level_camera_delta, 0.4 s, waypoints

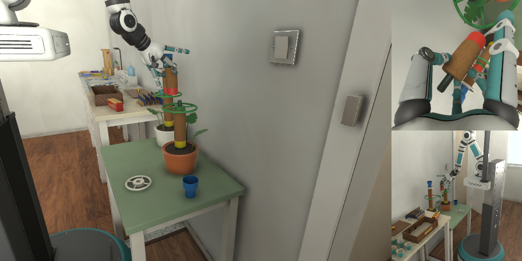R -103 106 953, 53 67 51, -69 0 72, 45, tips 0 -30 145, 100 -32 140, 17 26 146, -17 26 146, -100 -32 140. Camera 510, 0 36 93, 100 -1 0

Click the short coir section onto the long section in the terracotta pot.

R532494441500500500486t500539472i500500500m478465473r520465475l500500500
